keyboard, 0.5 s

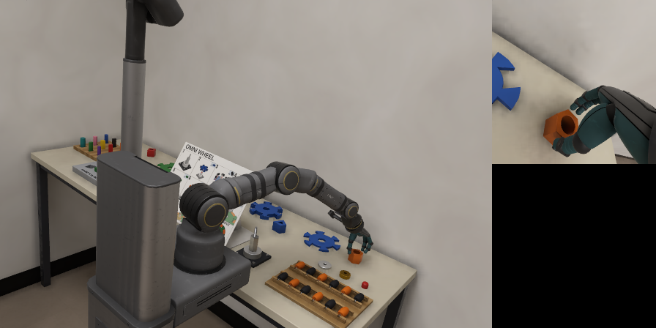R 504 754 1343, 0 100 0, 91 0 42, 52, tips 13 8 104, 18 72 105, 3 73 105. Base. Camera 1597, 4 33 94, 99 -13 0

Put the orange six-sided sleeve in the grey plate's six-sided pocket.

> f3 x5 thumb 0 4 0 index 0 -4 0 middle 0 -7 0
